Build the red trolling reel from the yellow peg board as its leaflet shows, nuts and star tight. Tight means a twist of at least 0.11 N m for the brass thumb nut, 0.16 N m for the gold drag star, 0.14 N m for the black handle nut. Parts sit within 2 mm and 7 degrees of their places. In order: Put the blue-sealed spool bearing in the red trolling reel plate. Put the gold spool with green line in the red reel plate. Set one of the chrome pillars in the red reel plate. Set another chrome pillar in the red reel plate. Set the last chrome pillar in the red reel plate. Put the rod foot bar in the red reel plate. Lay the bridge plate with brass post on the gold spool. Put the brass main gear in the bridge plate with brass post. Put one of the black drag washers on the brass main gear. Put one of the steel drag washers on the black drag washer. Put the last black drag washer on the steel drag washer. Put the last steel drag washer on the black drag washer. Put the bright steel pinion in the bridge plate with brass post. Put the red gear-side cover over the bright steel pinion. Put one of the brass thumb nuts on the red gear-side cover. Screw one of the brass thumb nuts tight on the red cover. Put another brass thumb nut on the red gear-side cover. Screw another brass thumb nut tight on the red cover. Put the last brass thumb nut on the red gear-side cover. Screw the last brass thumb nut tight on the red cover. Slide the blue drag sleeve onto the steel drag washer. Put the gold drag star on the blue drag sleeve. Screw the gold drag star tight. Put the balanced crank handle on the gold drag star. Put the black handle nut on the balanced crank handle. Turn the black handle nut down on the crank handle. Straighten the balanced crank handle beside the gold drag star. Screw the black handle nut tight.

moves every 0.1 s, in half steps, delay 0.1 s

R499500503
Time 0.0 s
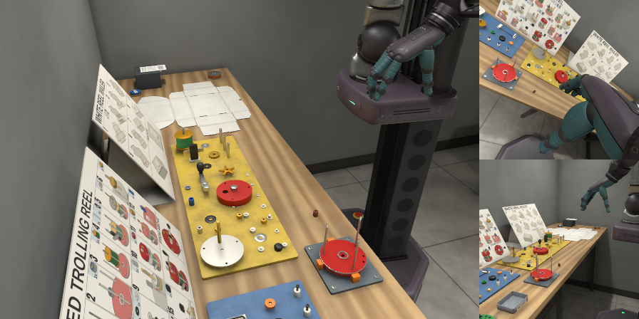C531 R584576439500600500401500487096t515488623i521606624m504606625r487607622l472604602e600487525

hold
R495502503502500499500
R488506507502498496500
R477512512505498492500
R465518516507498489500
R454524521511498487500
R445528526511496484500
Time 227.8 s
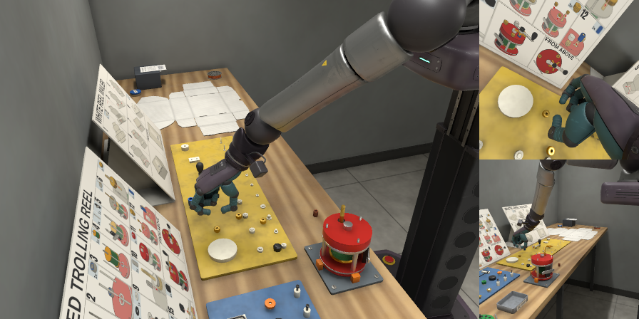C531 R482639417501600501401501486011t517528606i518564607m506543573r490540565l479539559e564527390

R501504502498500501500
Ri500501500
hold
hold
R501512502
R501524502
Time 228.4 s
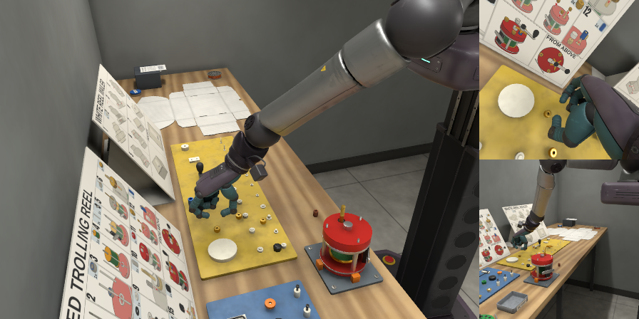C531 R482640417500600500401500486013t517527607i517567608m506543574r490540566l479539560e564529391

R501538502
R501540502
R501538502
R501532502
R501524502
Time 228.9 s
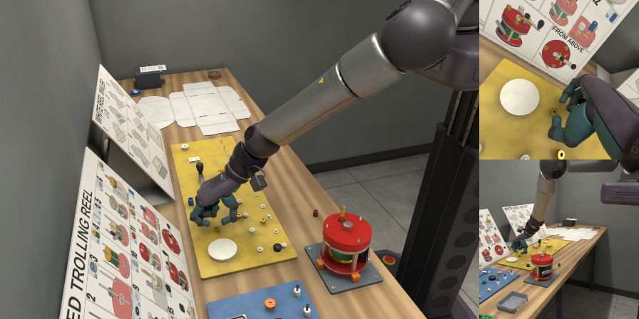C531 R482647417500600500401500486013t517527607i517567608m506543574r490540566l479539560e564535392

R501518502
Re503514501
hold
hold
hold
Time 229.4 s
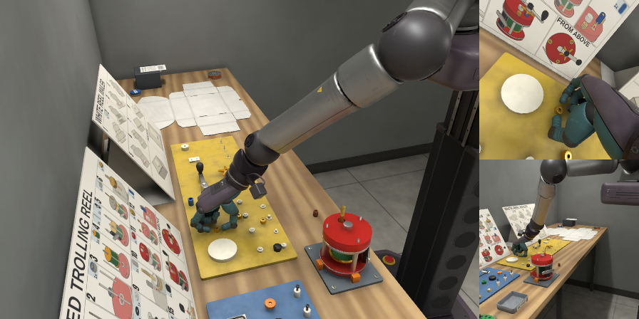C531 R482651417500600500401500486013t517527607i517567608m506543574r490540566l479539560e564539393

hold
Rt500505499i500495500
hold
Ri500495500
Rt500502500i500495500
Ri500495500
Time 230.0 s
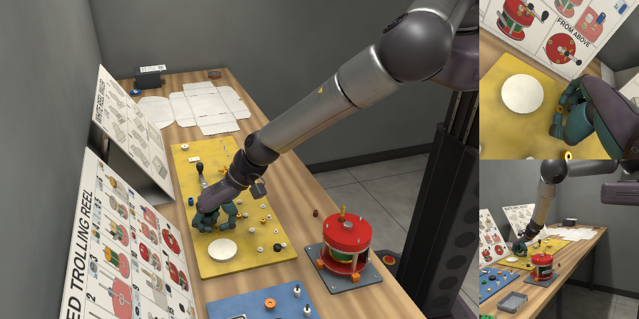C531 R482651417500600500401500486006t517532606i518562608m506543574r490540566l479539560e564539393

Rt500502500i500495500
Rt500499499i500499499l500500499
Rt501502498i501497497m500500497r500500497l500500498
Rl501500497
Rt501504499i501496499m500500497r500500497
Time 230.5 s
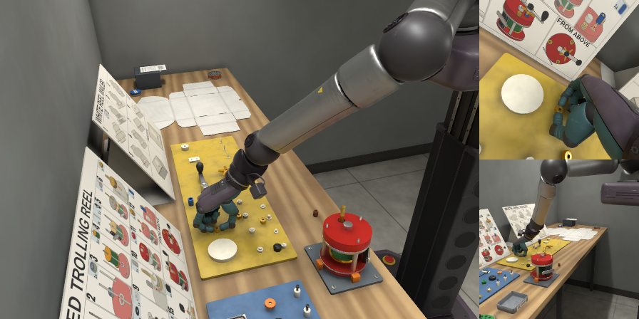C531 R482651417500600500401500486004t517532606i518559608m506543574r490540566l479539559e564539393

Rm500500497r500500497l501501497
Rm500500497r500500497
Rm500500497r500500497l500500498
Ri500496498m500500497r500500497l500500498
hold
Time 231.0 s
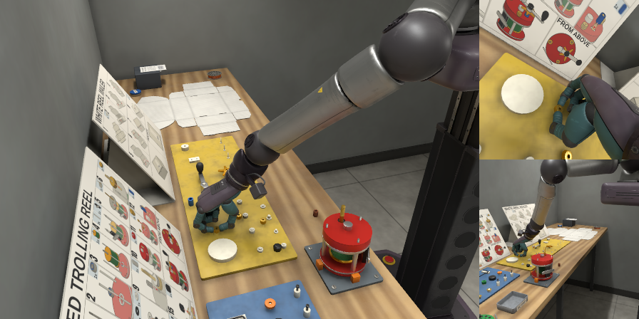C531 R482651417500600500401500486003t518533606i519559608m506543568r490540561l479540555e564539393

R501492502t499502499m500501497r500501498l500501498
R504484502
R509472499500494500500
R517462494500484500500r499501499l500501499
R535460488500466500500e530492480
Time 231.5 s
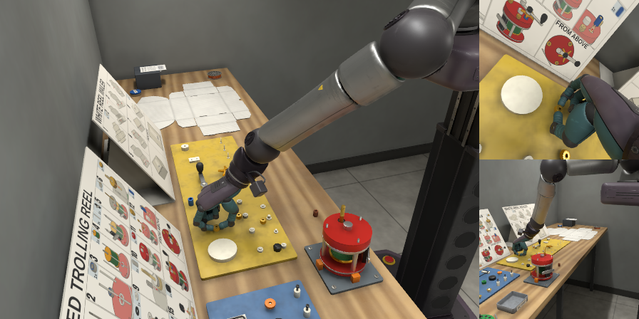C531 R482649417500600500401500485003t518533606i518559608m506544565r491541558l479540552e564537392

R552464478500450500500e539504476
R566468474500438500500e542512477
R573466470500430500500e542514480
R575466469500426500500e536512483
R578466470499426498500e534516487
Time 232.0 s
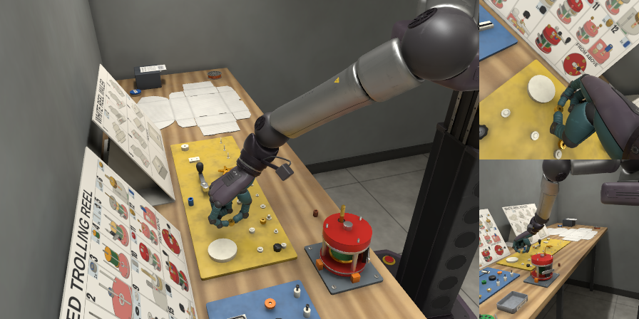C531 R492642413500600501412500453003t517533606i518559608m506544564r490542557l478541552e571537388

R578466470497426499500
R578466470499426498500
R577466468499426498500
R577466468499424498500e529510490
R575466469499426498500e533514489
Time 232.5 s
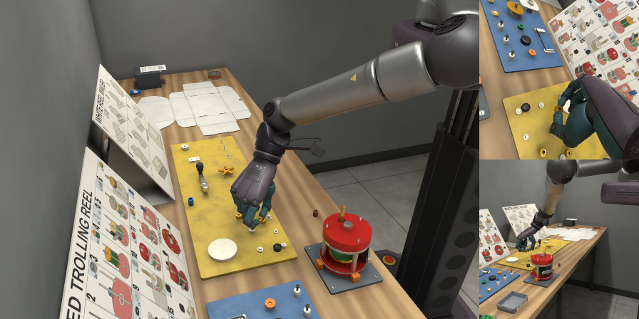C531 R507635406500600501447500415003t517533606i518559608m506544564r490542557l478541552e578539385

R577466468499424498500
R578466470499426498500
R578466470499426498500
R576466471499426498500e540510490
R575468469499426498500e548516490
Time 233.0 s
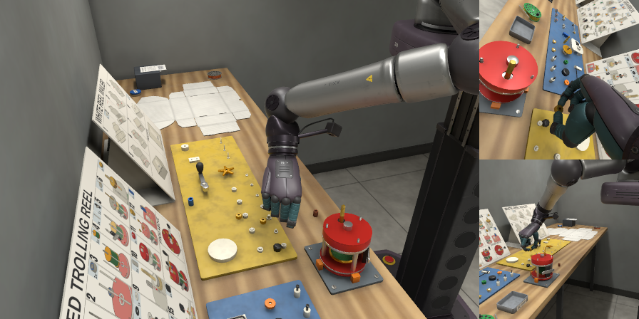C531 R523628399500600500498500400003t517533606i518559608m506544564r490542557l478541552e586541382

R571468471499430498500e545506489
R565474473499436498500e534480487
R549490480500452500500e518480491
R531506489500470500500e511492496
R517512497500486500500
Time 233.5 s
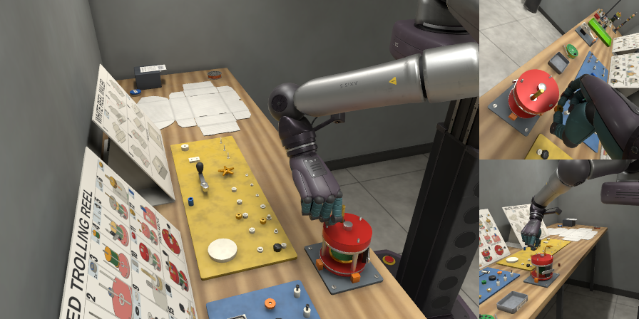C531 R537623393500600500544500410003t517533606i518559608m506544564r490542557l478541552e594540380

hold
R503502501499498498500
R501500502
hold
hold
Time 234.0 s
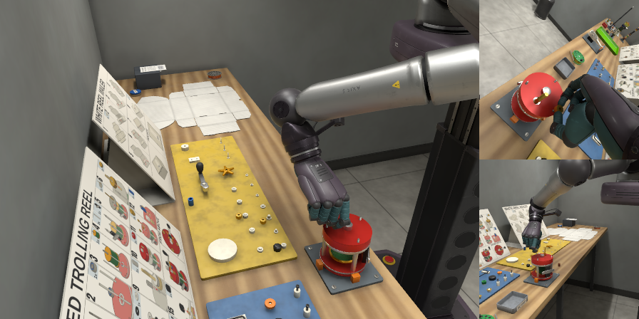C531 R539624392500600500550500414003t517533606i518559608m506544564r490542557l478541552e594541380

R501500502
R503502501
hold
R502504499
hold
R501504502
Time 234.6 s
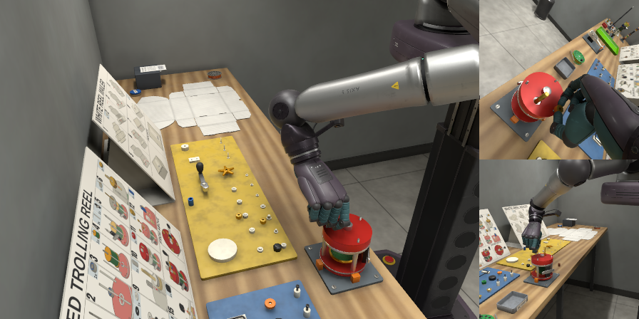C531 R539625392501600500550500414003t517533606i518559608m506544564r490542557l478541552e594541380

R501504502
R502504503
R501504502
R501504502
R501504502
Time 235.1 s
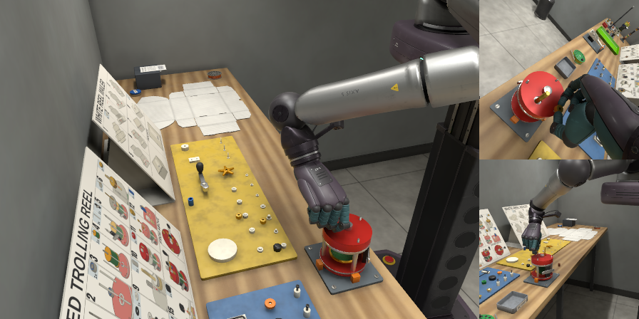C531 R539626392501600500550500414003t517533606i518559608m506544564r490542557l478541552e594541380

hold
R501502502
hold
hold
R501500502501500502500
Rt500501499i500497499r500501500
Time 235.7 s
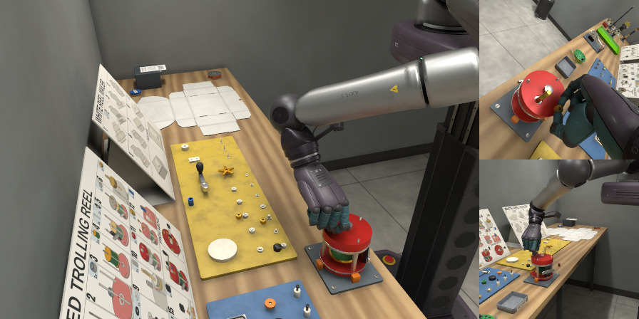C531 R539627392501600500550500413003t517533606i518558608m506544564r490542557l478541552e594542380

Ri500499500r500501500
Rt500499500i500501500r500499500
Rt500496500i500503500r500499500
Rt500494500i500505500
Rt499494501i499507500m500499504r500500502l500499502
R502498503t500498500i499504499m500500506r500499506l500498505
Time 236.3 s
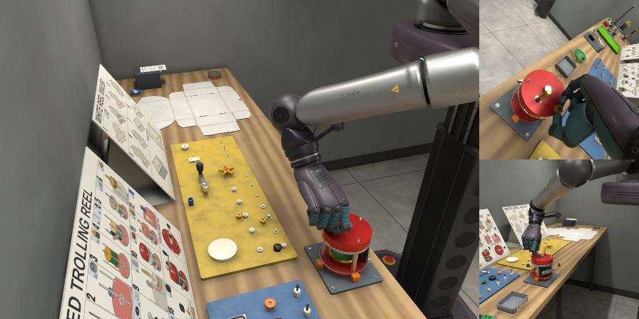C531 R539627392500600500550500413009t518530606i518562608m506544564r490541557l478541552e594542380

Rt500501500m500500506
R499498503m500500505r500500503
R489500497m500500504r500500502l501500502
R479502489i500500501m500500503r500500502
R479502477r500500502l501500502
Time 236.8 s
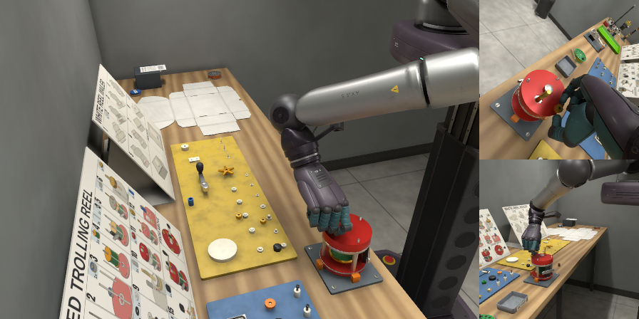C531 R538627392500600500550500413012t518528606i517566607m506544573r490540563l478539557e594542380

R488502468r500500502l500500502
R500500465
R511500468
R511498479e519500496
R507498489
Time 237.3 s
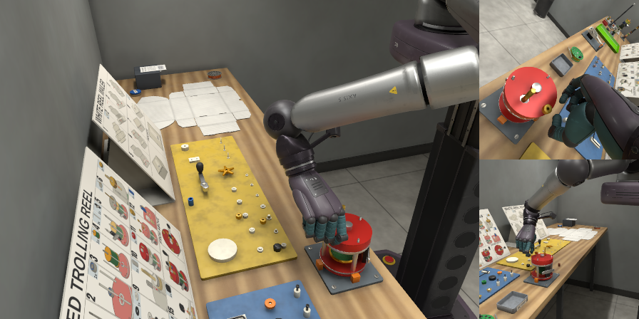C531 R536628386500600500550500414011t518528606i517566608m506544574r490540566l478539560e593540380

hold
hold
hold
Rt500505500i501495500
hold
Ri500494500
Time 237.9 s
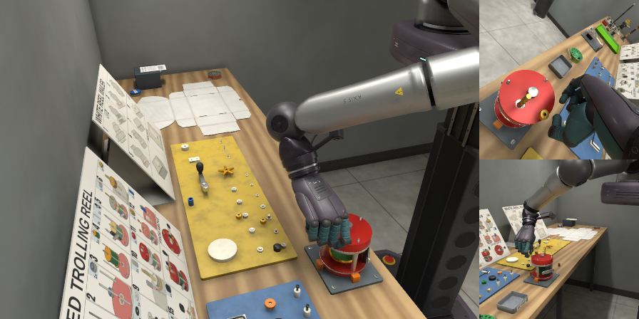C531 R537628384500600500550500414010t518529606i518565608m506544574r490540566l478539560e595541380

Ri500494500
Rt500501500i501494500
Rt500501500i501494500
Rt500503500i501494499
Rt500503500
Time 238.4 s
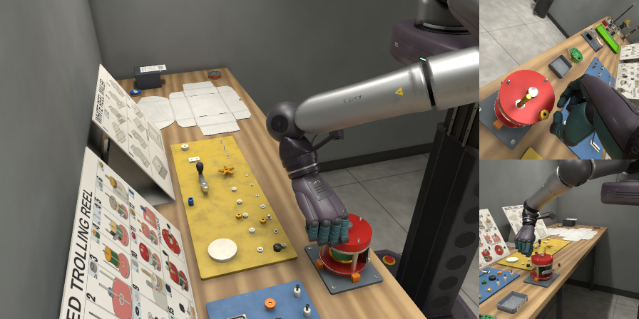C531 R537628384500600500550500413000t518534607i519555608m507544574r490540566l478539560e595541380

Rt500504500
Rt500504500
R505498504t500504500
R519498512t500505499
R529498522t500501499i500498500
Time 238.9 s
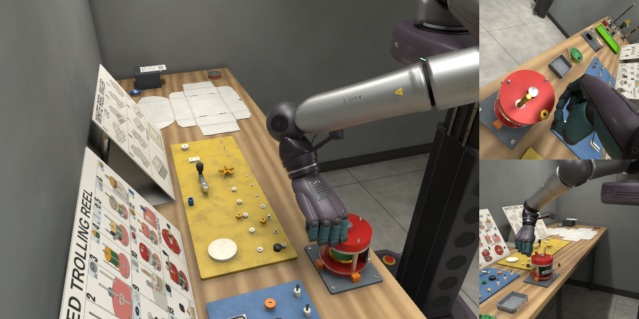C531 R537628384500600500550500413000t518539607i519552608m507544574r490540566l478539560e595541380

R521498532t500502498i500497498m500500498r500500498l501500498
R503498540m500500497r500500497l501500497
R487500545t502503498i501496498m500500497r500500497
R481500551t503505497i501494497m500500497r500500497l500500497
R481500553t504505497m500500497r500500497e468518512
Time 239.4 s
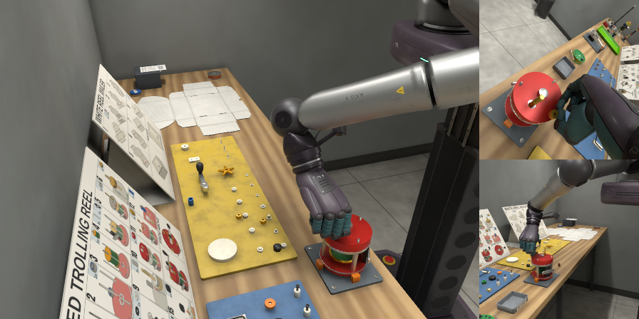C531 R539627389500600500551500414000t514541606i519551607m507544572r490540563l479539557e595541380

R478500553m500500497r500500497l501501498e466518513
R473500540i502491495m500500497r500500497l501501498e466516513
R474502511t501502499m500500497r500501497l500501498
R500500458m500500497l500500498
R531500423m500500497r500501498l500501498
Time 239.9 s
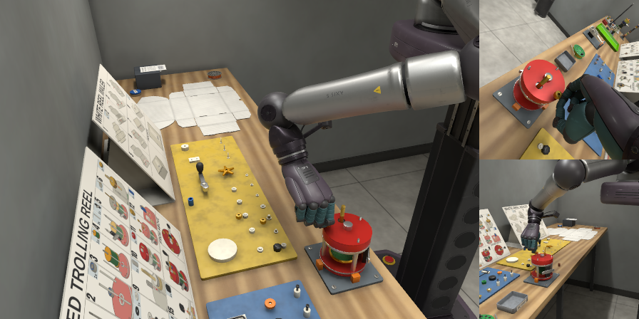C531 R533627395500600500550500413000t517543605i520553609m507544567r490540559l479540553e588543382

R552500434m500500497e563484481
R554500473m500501498r500501499l500501499
R528498516r499501499
R503498536t501500500i500497498m500501499l500501499
R487498545i500498498m500500502r500501501l500500501
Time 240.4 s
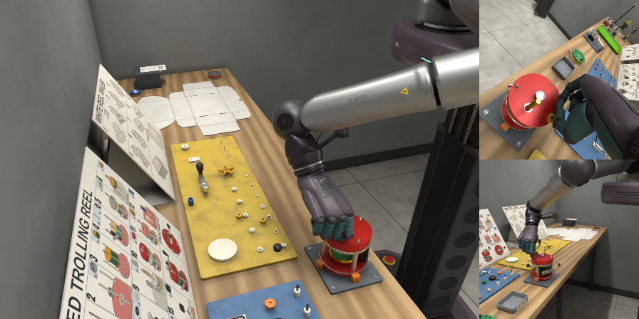C531 R540627386499600500550501414000t516542605i520551608m507545563r490542557l478541551e597541379

R482500552t503501499i500496497m500499503r500500502l501499502
R479500555t503500500i500496498
R478500553t504502499i501494497e466520513
R471500538t503504498i502489494m500500499r500500499l500500499
R474502511m500501498r500501498l500501499
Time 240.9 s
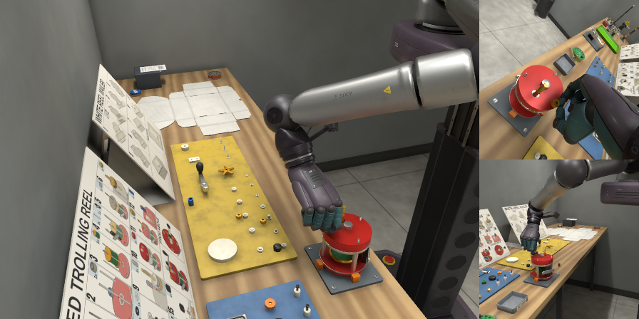C531 R535627393499600500550500414000t517542605i519556610m507544566r490542558l479541553e591542381

R501500460l500501499
R530500426i501492495l500501499
R552498434m500500499e561486482
R553498475r500500499e553494487
R531498516i498494496
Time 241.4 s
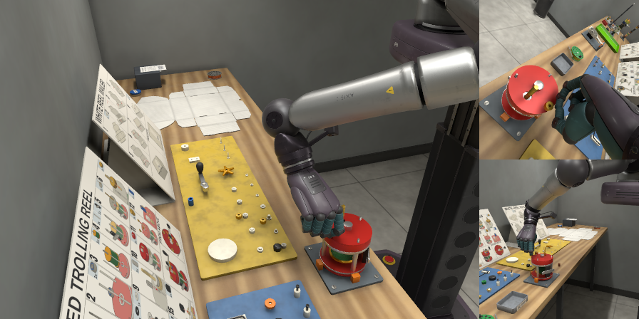C531 R536628387500600500550500413000t518542605i522551608m507545563r490543557l478542551e594541380

R504498537t500501500i497498498m500500499r500501499l500500499
R488500547m500500502r500500501l501499501
R481500553t504502499i501496497m500499503r500499503l501499502
R479500555t504503498i502494496m500500502r500499502
R478500553i501492495m500500499r500500499l500501500
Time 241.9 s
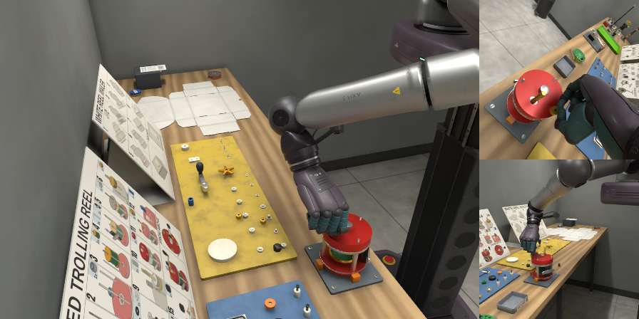C531 R538627390500600500550500414000t514543605i519553608m507545564r490542557l479541552e594542380

R473502540
R471504517t501502500l500500499e471510510
R498500462r499501499l500500499e510498497
R528500423m500501499e549488485
R550498432t501504498
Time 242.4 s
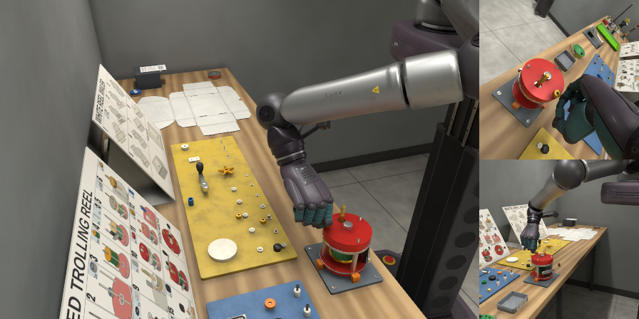C531 R532628394500600500550500413000t518542605i519552609m507544563r490543556l478542552e589543382

R554498473
R529498518
R504498537t500502499i501495496m500500499r500501499l500500499
R488500547t502499500i501497498m500499501r501500500l501500500
R481500553t503500500i501496498m500499503r500499502l501499502
